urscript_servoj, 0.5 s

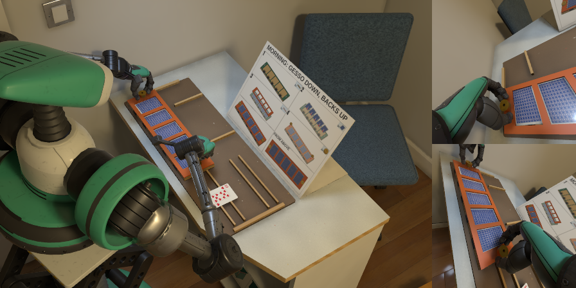R joints 30 29 -55 110 17 -67 36, 440 -9 829, 1 3 -100, 91 42 2, 32, tips 14 22 125, 23 69 125, 6 69 125, -10 42 59, -22 41 53. L joints 73 65 -96 92 48 -38 53, 546 342 829, 0 0 -100, -100 -5 0, 31, tips 14 -22 124, 23 -68 125, 6 -69 125, -10 -43 56, -22 -42 51. Torso joints 298. Base. Camera -325 -750 2099, 51 44 -74, 66 -75 1
servoj([0.5261, 0.5086, -0.9609, 1.9266, 0.3040, -1.1774, 0.6338]) # right
rq_move(170) # right
set_thumb([0.014, 0.022, 0.125]) # right
set_index([0.023, 0.069, 0.125]) # right
set_middle([0.006, 0.069, 0.125]) # right
set_ring([-0.010, 0.042, 0.059]) # right
set_little([-0.022, 0.041, 0.053]) # right
servoj([1.2746, 1.1375, -1.6668, 1.6110, 0.8301, -0.6627, 0.9300]) # left
rq_move(172) # left
set_thumb([0.014, -0.022, 0.124]) # left
set_index([0.023, -0.068, 0.125]) # left
set_middle([0.006, -0.069, 0.125]) # left
set_ring([-0.010, -0.043, 0.056]) # left
set_little([-0.022, -0.042, 0.051]) # left
set_torso([0.298])
set_base([0.000, 0.000, 0.0000])

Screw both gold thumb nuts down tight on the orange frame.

servoj([0.8329, 0.5611, -1.0892, 1.6055, 1.3298, -1.0522, -0.7102]) # right
set_thumb([0.014, 0.023, 0.125]) # right
set_index([0.023, 0.070, 0.125]) # right
set_middle([0.006, 0.070, 0.125]) # right
set_ring([-0.010, 0.041, 0.065]) # right
set_little([-0.021, 0.039, 0.059]) # right
servoj([1.1867, 0.8617, -1.4960, 1.4844, 0.6595, -1.4383, 1.8886]) # left
rq_move(176) # left
set_thumb([0.014, -0.023, 0.124]) # left
set_middle([0.006, -0.066, 0.125]) # left
set_little([-0.021, -0.041, 0.051]) # left
set_base([0.000, 0.000, -0.0003])
